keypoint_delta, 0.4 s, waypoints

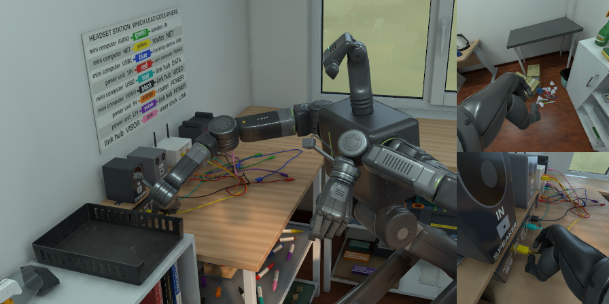R -294 871 1601, -47 84 27, 43 -5 90, 6, tips 18 32 106, 18 63 108, 6 43 73, -10 41 65, -22 40 59. L 150 639 1040, -40 91 8, 19 0 98, 7, tips 17 -31 107, 18 -62 108, 6 -43 74, -10 -40 66, -22 -39 60. Base. Camera 907, -2 38 92, 100 6 0

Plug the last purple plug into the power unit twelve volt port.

R623428490536522462522523457t500500500i500500500m500500500r500500500l501499501 L500500500499500496501500505t500500500i500500500m500500500r500500500l500500500
